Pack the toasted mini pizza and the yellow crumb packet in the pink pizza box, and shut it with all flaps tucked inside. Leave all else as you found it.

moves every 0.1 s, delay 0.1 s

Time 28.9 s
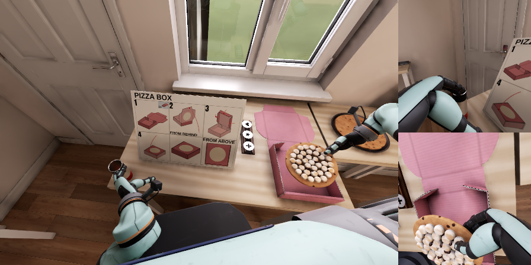C553 R614625314414523454520597512014t512533604i518559604m503560604e625570262 L449619291510571570595514472080t513510603i518411604m503411605e425625202 E488552

R493512503502489496500
R494515501503494497500
R496516499503496497500
R497516498502497498500
R497513499501498498500
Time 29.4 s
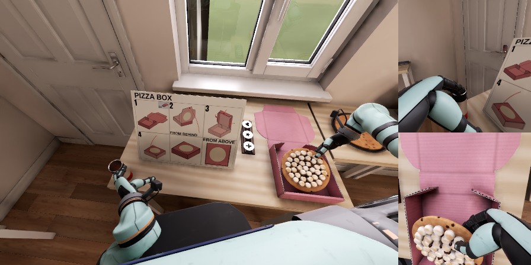C553 R612634315425532442525595520014t512533604i519559605m504560605e623576266 L449619291510571570595514472080t513510603i518411604m503411605e425625202 E488552

R497509500501499498500
R498504500
hold
Rt505528484i498483494
hold
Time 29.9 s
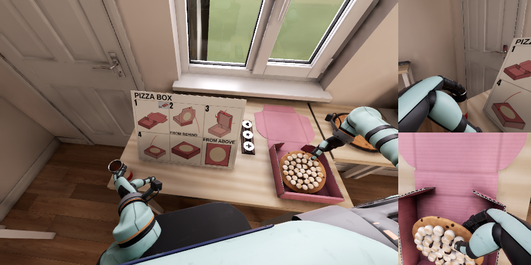C553 R611638315427534441526594521014t512533604i519559605m504560605e622579266 L449619291510571570595514472080t513510603i518411604m503411605e425625202 E488552

hold
hold
hold
R499499500
hold
hold
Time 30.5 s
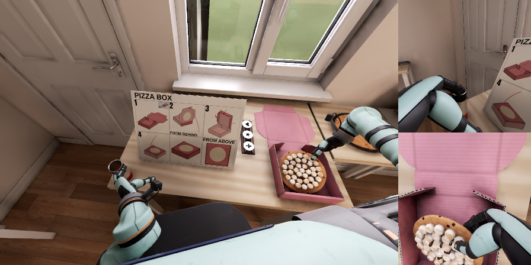C553 R611638315427534441527594521014t512533604i517559605m503560605e621579266 L449619291510571570595514472080t513510603i518411604m503411605e425625202 E488552

hold
R498496498501500499500t502515494i500491498m500495499
R497495498502500497500t500499500i500499500m500499500e502500493
R497498498504500495500i500501500m500501500
R497503498506500492500t500500499i500502500m500502500
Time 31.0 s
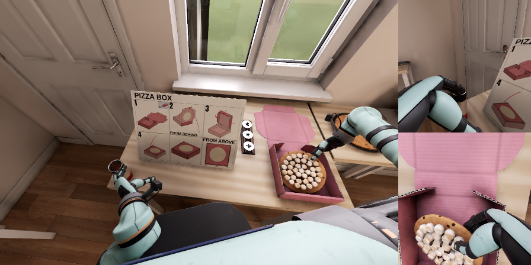C553 R611638315427537442529593523016t512531604i517560605m503560605e622579264 L449619291510571570595514472080t513510603i518411604m503411605e425625202 E488552

R497506498508500490500t500500499i500502500m500502500
R498508497509500489500t500498500i500502500m500502500
R498508498509500489500t500485500i500508500m500508500
R499508500509500489500t500478501i500515500m500516500
R500508501510500488500t500480500i500517499m501518499
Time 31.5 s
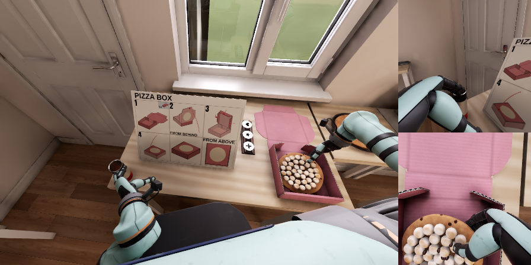C553 R611643314437558449545581536027t512526604i518566605m503566605e624580256 L449619292510571570595514472080t513510603i518411604m503411605e425625202 E488552

R501508501510500488500t500488500i500514499m500511499e499508485
R503505502509500489500m501500500e498508487
R504502503508500490500m500496501
R503494502506500493500m500496501
R501484501503500496500i500505499m500497500
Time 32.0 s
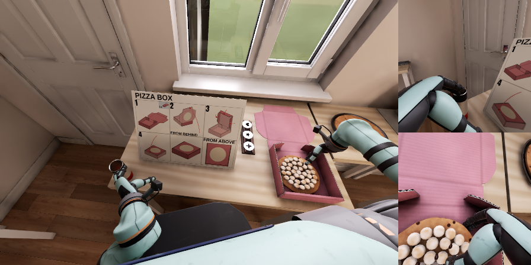C553 R613647316450577460560564548060t512507604i518580605m504580605e624582249 L449619292510571570595514472080t513510603i518411604m503411605e425625203 E488552

R498472499501500498500i500496500m500497500
R495464497500500500500i500492501m500496500
R494459496498500502500i500491501m500496500
R494457496i500493500e507473500
R495462497498500502500i500494500
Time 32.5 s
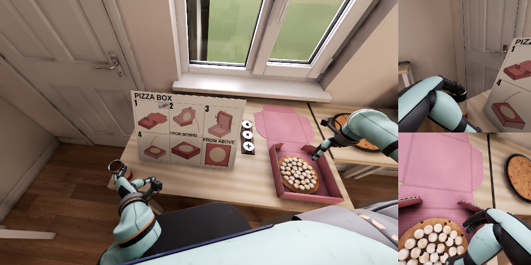C553 R612634315454581464563558551057t512506604i518579605m504574605e628570246 L449619292510571570595514472080t513510603i518411604m503411605e425625202 E488552

R496471497498500503500
R498483498
hold
R499498501499500500500
hold
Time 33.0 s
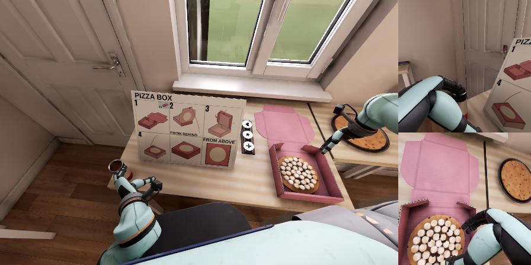C553 R611620314452579462561561550053t512506604i518572605m504573605e630562246 L449619292510571570595514472080t513510603i518411604m503411605e425625202 E488552

L499499500
hold
Rt500498500i499503500m500495499
Rt500493501i498508501m500482492
Rt500487500i496513500m500470477
Rt500486499i496513498m501471467
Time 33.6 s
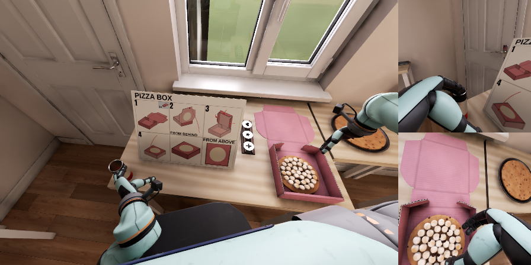C553 R610620314452579461561562549054t512504605i517576606m504565603e630562246 L449619292510571570595514472080t513510603i518411604m503411605e425625202 E488552

Ri498508498m499484469
Rm500493483
Ri499502499
Rm501500496
R497499501501498500500t500506501i499498501m501500496
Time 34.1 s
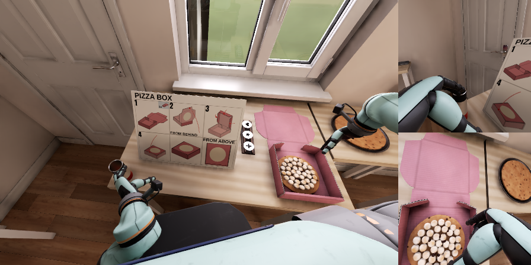C553 R610620314452579461561562549059t512490603i514588604m504537566e630562246 L449619292510571570595514472080t513510603i518411604m503411605e425625202 E488552

R491500510504491498500t500508501i499493501
R483502520509482495500t501510503i500488503m500500498
R476503530513473493500t500502500i500499500m500500499e494523517
R471504537516467492500t500501499i500501498e490532521
R468505539517465491500t500511501i500494501m500500499e487535522
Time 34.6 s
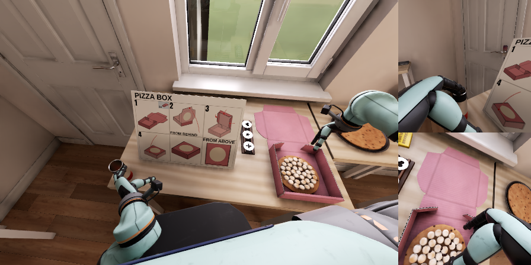C553 R605621323467586461549551571045t513499605i513577607m505537562e628568252 L449619292510571570595514472080t513510603i518411604m503411605e425625202 E488552

R467506538518464491500t500499499i500504499m500500501e484536520
R468506538518464491500t500501500i500501500m500500501e482535518
R468506537518464491500t501511500i501489500m500500499e481532517
R468506536518464492500t500496499i500501498m500499500e480529516
R469506537518463492500t500505500i500499500m500500499
